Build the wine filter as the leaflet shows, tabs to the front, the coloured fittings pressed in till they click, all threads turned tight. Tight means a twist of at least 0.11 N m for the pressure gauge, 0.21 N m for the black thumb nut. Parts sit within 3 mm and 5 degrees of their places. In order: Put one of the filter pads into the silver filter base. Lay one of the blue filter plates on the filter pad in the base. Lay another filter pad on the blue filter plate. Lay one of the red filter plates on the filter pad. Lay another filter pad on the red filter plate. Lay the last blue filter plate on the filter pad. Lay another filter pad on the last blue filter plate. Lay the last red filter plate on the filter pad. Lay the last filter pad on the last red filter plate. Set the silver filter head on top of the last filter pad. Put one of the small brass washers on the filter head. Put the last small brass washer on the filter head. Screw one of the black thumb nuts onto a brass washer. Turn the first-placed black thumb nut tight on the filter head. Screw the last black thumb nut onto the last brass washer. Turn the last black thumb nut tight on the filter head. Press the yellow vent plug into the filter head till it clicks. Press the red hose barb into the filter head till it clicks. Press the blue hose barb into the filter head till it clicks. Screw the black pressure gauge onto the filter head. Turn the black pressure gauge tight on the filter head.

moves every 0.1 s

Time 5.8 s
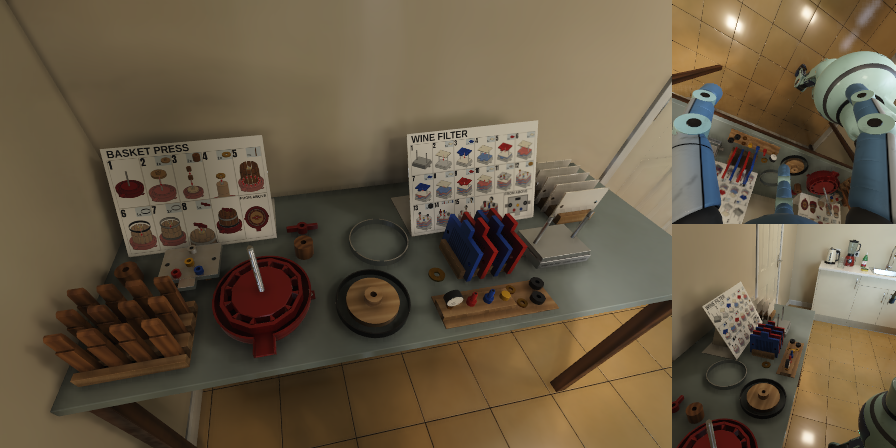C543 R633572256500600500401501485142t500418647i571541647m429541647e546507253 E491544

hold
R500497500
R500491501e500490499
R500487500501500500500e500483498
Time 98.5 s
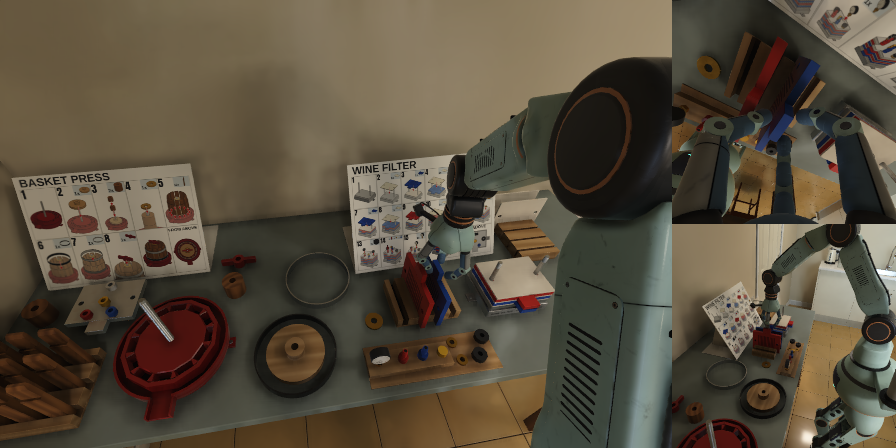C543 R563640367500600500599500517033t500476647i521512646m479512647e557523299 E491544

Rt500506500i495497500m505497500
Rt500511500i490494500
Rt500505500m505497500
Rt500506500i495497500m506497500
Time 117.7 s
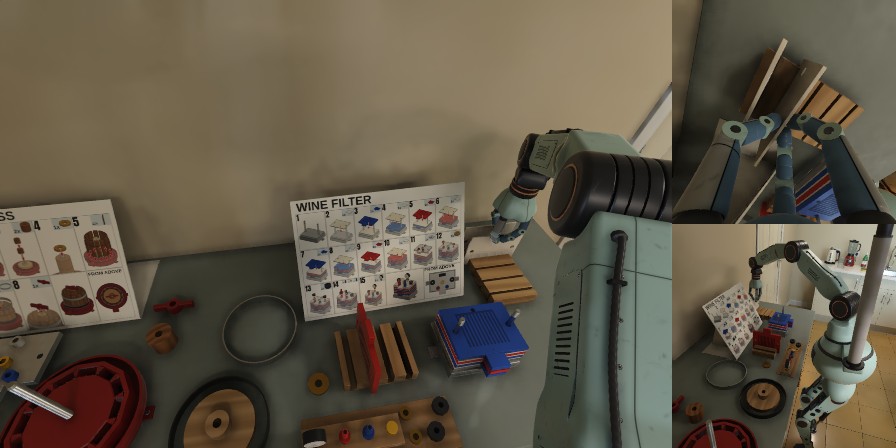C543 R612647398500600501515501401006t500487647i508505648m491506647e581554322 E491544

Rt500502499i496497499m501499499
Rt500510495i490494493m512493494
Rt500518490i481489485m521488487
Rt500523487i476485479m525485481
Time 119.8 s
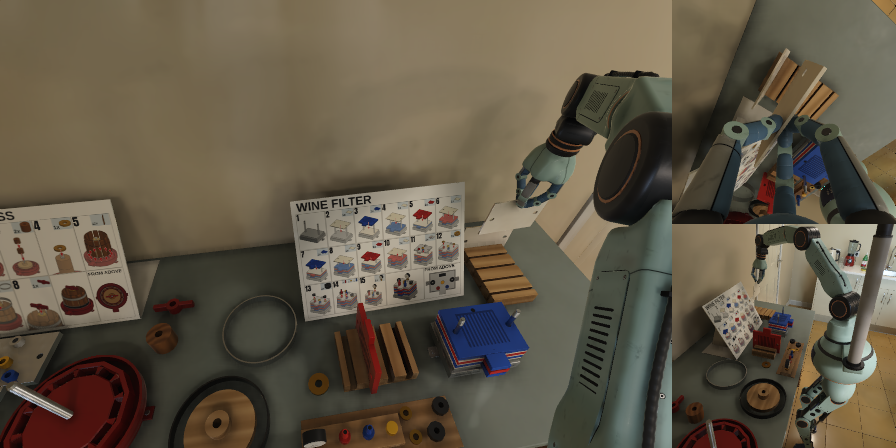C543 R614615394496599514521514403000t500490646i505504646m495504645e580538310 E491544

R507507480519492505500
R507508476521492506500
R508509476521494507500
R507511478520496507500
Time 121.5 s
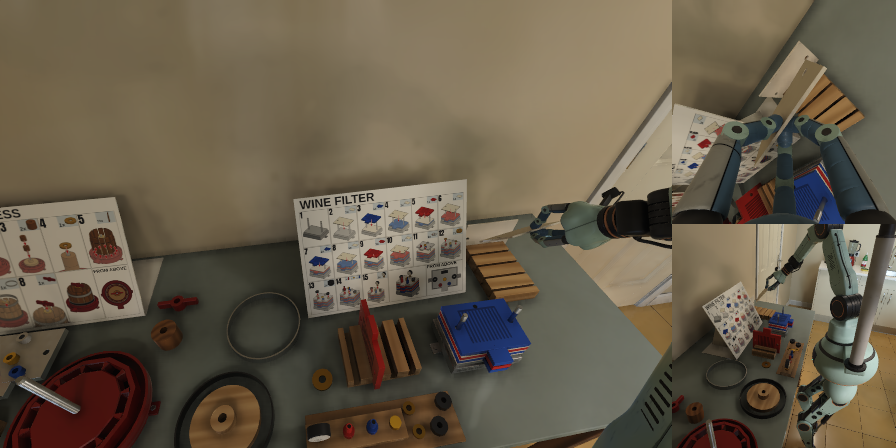C544 R618623378477575562525566429000t500490646i505504646m495505645e585523289 E491544

B480525500
B476529500
B474532499
B473534499
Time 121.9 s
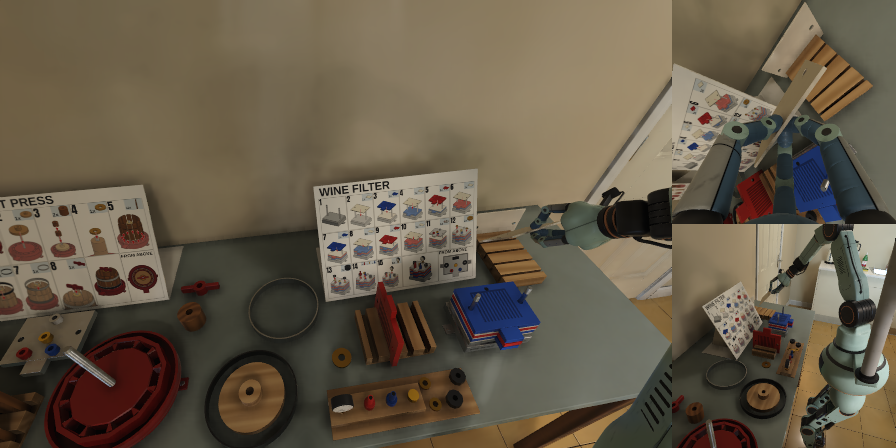C543 R618622378477575562525566429000t500490646i505504646m495505645e586523291 E491544

B472534500
B472534500
B475531500
B477528500
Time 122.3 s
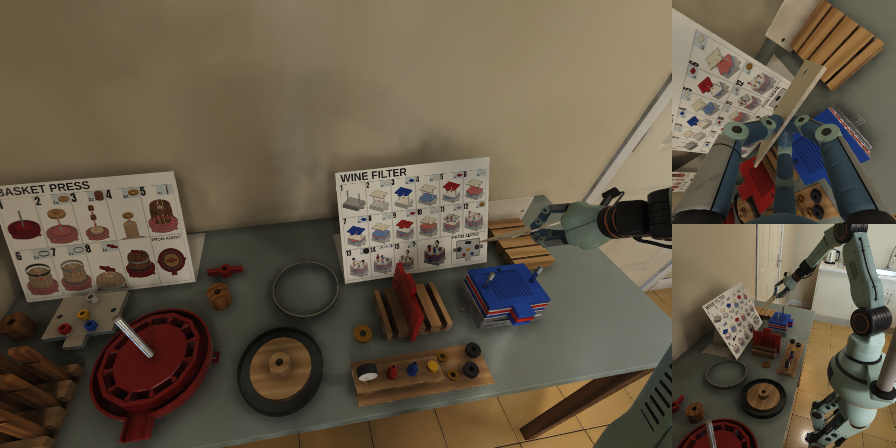C543 R618622379477575562525566429000t500490646i505504646m495505645e586523291 E491544

B481523500
B486518500
B491512500
hold
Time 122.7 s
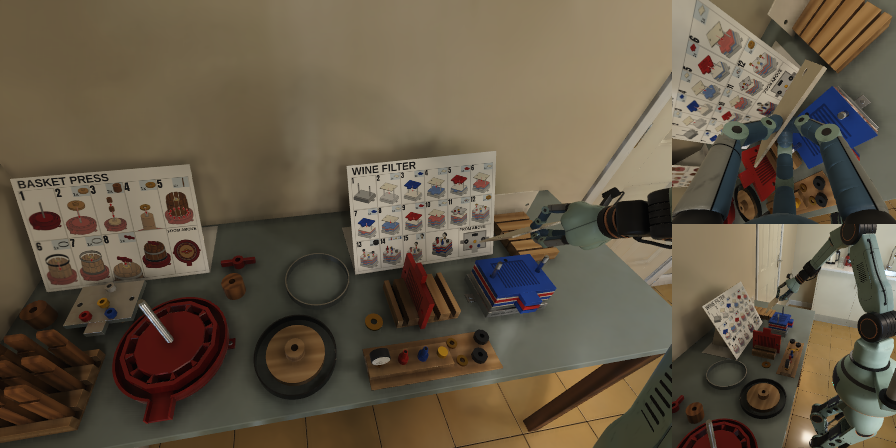C543 R618622379477575562525566429000t500490646i505504646m495505645e585523289 E491544

hold
R502502502500500500500
hold
R499499499
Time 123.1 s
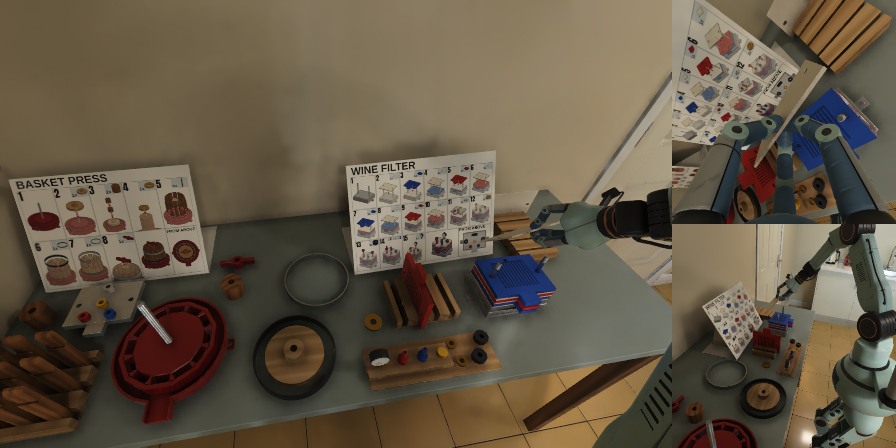C543 R618623379477575562525566429000t500490646i505504646m495505645e584523289 E491544

hold
hold
hold
R500501499502500501500
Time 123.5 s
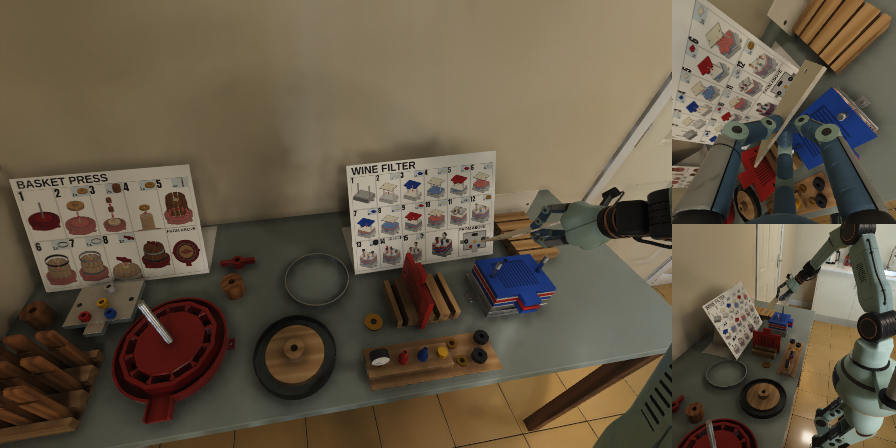C543 R618622379477575562525566430000t500490646i505504646m495505645e584523289 E491544

R500502496504500501500
R500504492507500502500
R500506488511500504500
R499510483517500507500
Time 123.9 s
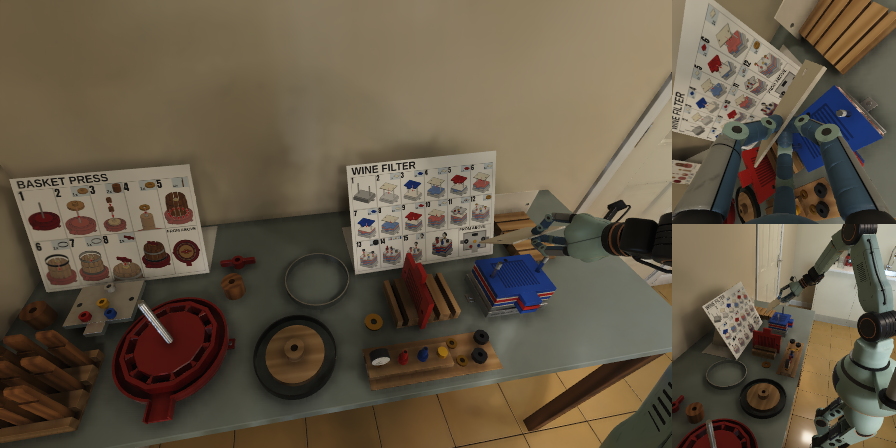C543 R618624375474565572521576439000t500490646i505504646m495504645e587523288 E491544

R499513479523502509500
R499515478527504509500
R498516478528506508500
R498516479527508507500
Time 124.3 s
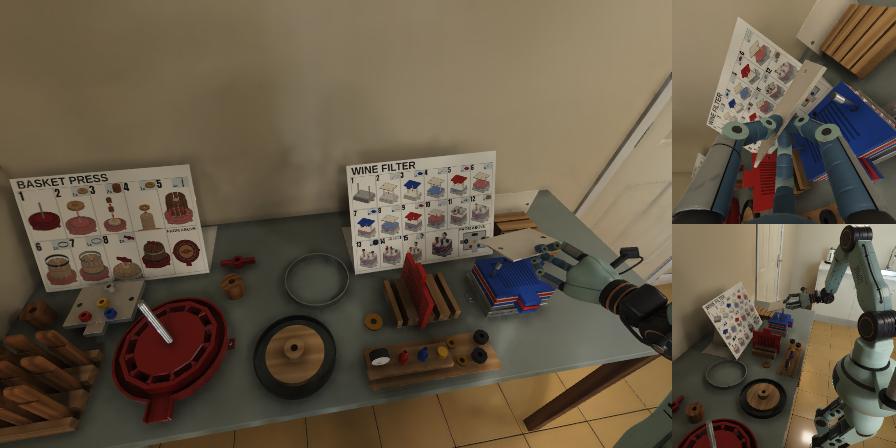C543 R617630365474529592508596472000t500490646i505504646m495505645e599531290 E491544

R498516480525509506500
R497515484520508505500
R498512489514506503500
R498507493509503502500
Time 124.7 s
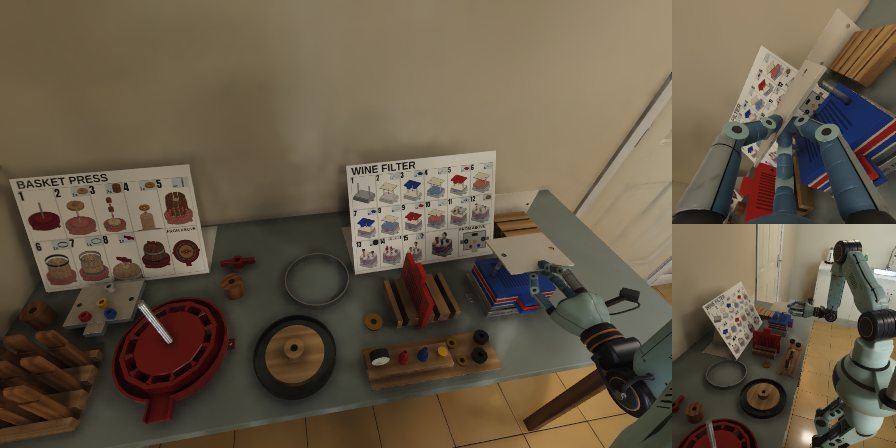C543 R617635359484503599500600497000t500490646i505504646m495505645e612546295 E491544

R498503497504501501500
R499502499
R500501500501500500500
hold
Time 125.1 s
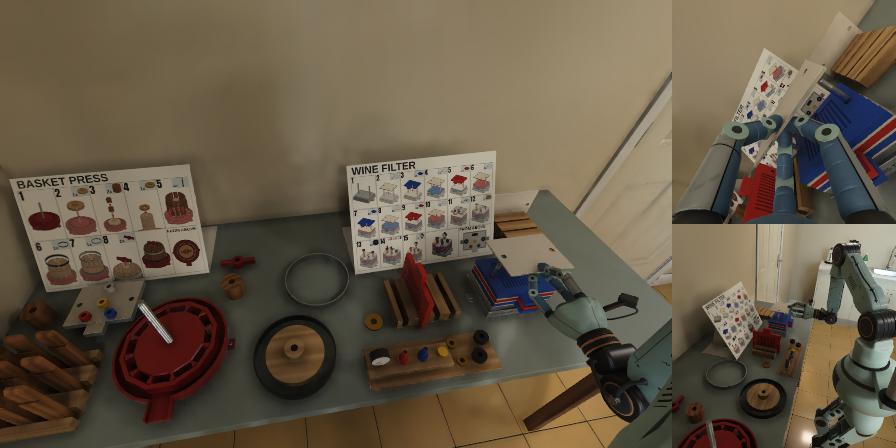C543 R616635359484500599500600500000t500490646i505504646m495505645e614549297 E491544

hold
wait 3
R500501500
R500503500
R500504500501500500500
